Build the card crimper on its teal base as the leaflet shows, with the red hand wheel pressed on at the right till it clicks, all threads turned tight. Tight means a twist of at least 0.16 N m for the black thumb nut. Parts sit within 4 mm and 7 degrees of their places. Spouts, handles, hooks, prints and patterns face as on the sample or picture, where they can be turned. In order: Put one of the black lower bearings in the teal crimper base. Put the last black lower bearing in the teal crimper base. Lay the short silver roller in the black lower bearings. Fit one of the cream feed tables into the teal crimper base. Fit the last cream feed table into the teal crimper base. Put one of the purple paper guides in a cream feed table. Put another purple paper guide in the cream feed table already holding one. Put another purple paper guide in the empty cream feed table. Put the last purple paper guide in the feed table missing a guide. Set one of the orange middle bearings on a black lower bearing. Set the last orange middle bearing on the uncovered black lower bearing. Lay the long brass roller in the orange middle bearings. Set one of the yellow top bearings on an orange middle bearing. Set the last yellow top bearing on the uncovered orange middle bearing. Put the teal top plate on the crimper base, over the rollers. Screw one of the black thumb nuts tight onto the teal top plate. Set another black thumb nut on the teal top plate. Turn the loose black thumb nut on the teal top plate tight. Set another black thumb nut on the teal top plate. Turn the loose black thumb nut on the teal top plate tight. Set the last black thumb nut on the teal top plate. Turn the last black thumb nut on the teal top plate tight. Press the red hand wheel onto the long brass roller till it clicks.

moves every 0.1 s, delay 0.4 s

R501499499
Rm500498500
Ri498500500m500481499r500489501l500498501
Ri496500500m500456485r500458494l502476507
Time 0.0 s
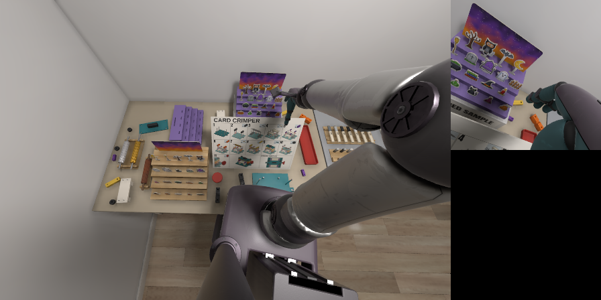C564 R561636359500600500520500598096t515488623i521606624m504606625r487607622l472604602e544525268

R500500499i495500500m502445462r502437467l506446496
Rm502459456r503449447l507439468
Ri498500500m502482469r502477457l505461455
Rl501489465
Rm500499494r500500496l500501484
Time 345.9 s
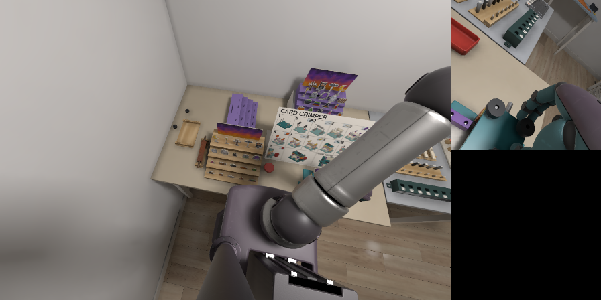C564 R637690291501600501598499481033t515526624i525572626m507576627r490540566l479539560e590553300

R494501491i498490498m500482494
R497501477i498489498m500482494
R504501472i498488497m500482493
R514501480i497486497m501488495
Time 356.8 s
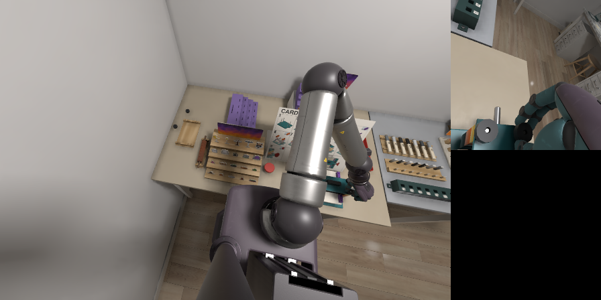C564 R641692290498600501579502439015t512533624i525561625m506564624r490543556l478542550e562580336

Rt501493500i500506500m500506500r500499501l500500501
Rt503493500i499506500m501507500r500498504l500498504
Rm501505501l501498506
Rt503497501m500499501r500499506l501499503
Rt502500501l501498503
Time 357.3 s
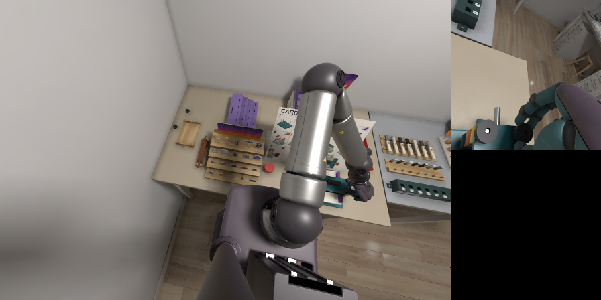C564 R641692290498600501579502439020t511530624i525564625m506566624r490543556l478542550e561580336

Rm500497500r500500504l501498503
Rl501499504
Rr500500502l501500502
Rr500500502l500501501
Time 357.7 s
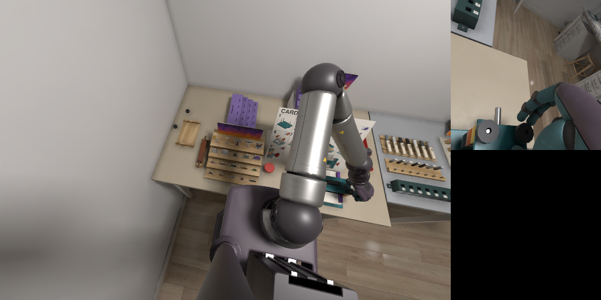C564 R641692290498600501579502439033t514524624i524570625m507572625r490541560l478540555e561581336

hold
Rt502501500r500499501
Rt501506500i500495500m500495500
hold
Rt500506500i500495500m500495500
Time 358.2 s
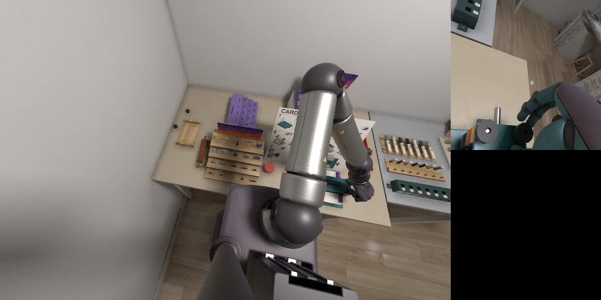C564 R641692290498600501579502439031t514524625i524570625m506570625r490541566l479539559e561580336

Rt500506499i500495500m500500499
Rt500506499i500495500
Rt500503500i500499500
Rt501509497i499496498m500493498r500500499
Rt502520493i498490496m499487496r500500497l500500498
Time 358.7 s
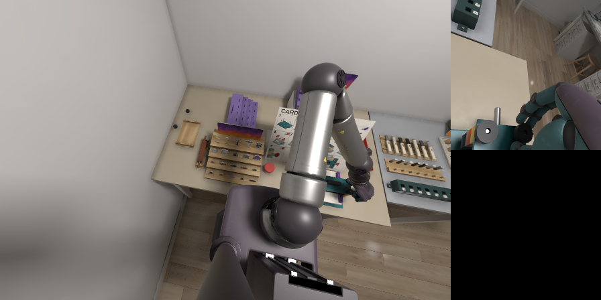C564 R641692290498600501579502439022t515529625i524565625m507567626r490540566l479539559e561580336

Rt504531486i497484494m499482493l501500497
Rr500500497
Rt504529488m500485494r500500497l501501498
Rt503521492i498490497m500489496r500500497l501501498
Rt503520493r500500497l500500498
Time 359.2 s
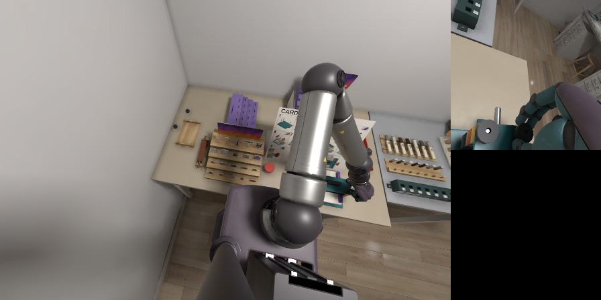C564 R641692290498600501579502439017t515532624i524562625m506566625r490540564l478539558e561580336

Rr500500497l500500498
Rl500500498
Rr500501497l500501498
hold
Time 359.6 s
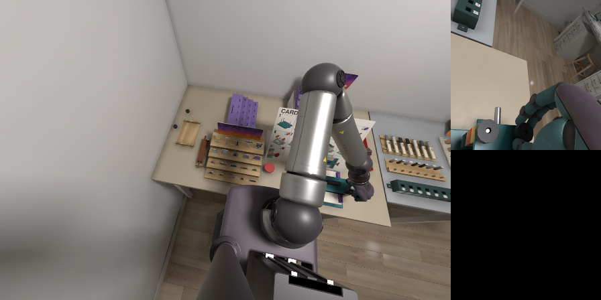C564 R641692290498600501579502439017t515533624i524562625m506566625r490540561l479540555e561580336

hold
Rr500501499l500501499
R500500498500498500500
R500501498499497500500
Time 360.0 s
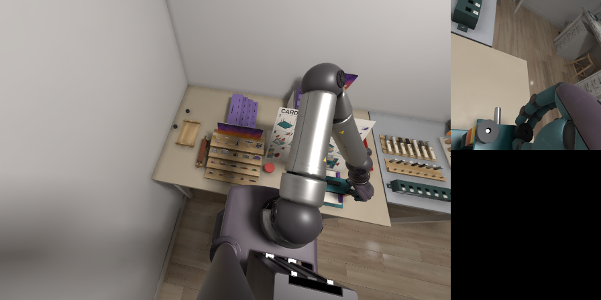C564 R641692290498600501579502439017t515532624i524562625m506566625r490540558l478540552e561580336

Rr500502499
Rt502523491i498488496m500488496
Rt502526489i498487495m499486495
Rt503529487i497485494m499485494
Rt503530487
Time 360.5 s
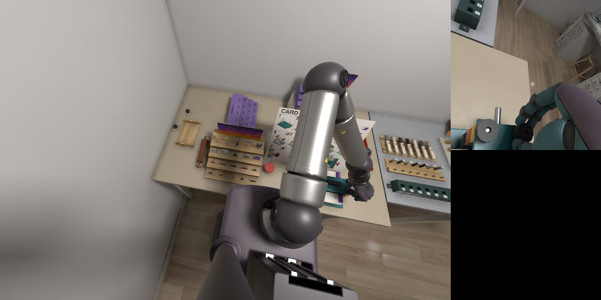C564 R641692290498600501580502440017t515532624i524562625m506566625r490541556l478542551e562579336

Ri497486495
R500501497500506500500
R499501496500513500500
R499501496500520500500
R499501496500524500500
R499501496499527500500
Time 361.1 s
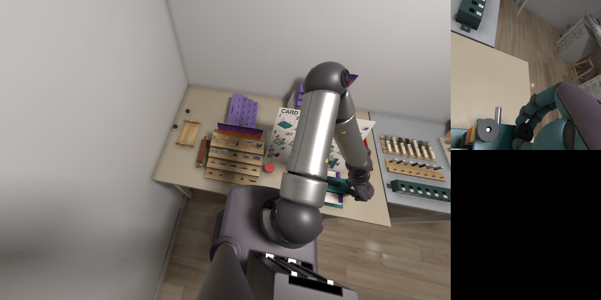C564 R641692290498600500581502441016t515533624i524562625m505565625r490543556l478542551e563579335

R499501496499527500500
R498500495498528500500
R498500495499528500500t510530487
R497500495499524500500
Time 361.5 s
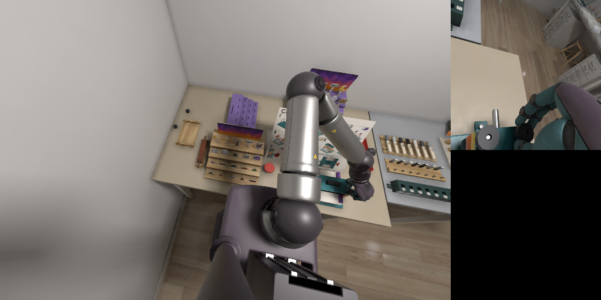C564 R641692290498600501568502427016t512533624i524561625m506565625r490543556l478542551e555591340

R497500495499519501500
R497500495499515501500t513530487m500484493e502515501
R499499499500497500500e499498500
Rt515530487m499483493e497495500
